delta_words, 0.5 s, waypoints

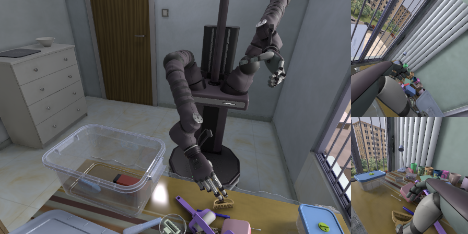R 175 597 510, 55 82 -12, 7 -19 -98, 70, tips 15 0 140, 24 84 141, 6 84 141, -9 32 70, -22 32 63. L 299 215 718, -82 24 -51, -56 -17 81, 114, tips 15 24 137, 21 -109 141, 4 -109 141, -13 -110 136, -28 -111 118. Camera 688, 1 51 86, 100 -2 0

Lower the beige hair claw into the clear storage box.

R right 20 down 68 near 4 ccw 1 open 1i500500500m500500500r500500500l500500500 L right 0
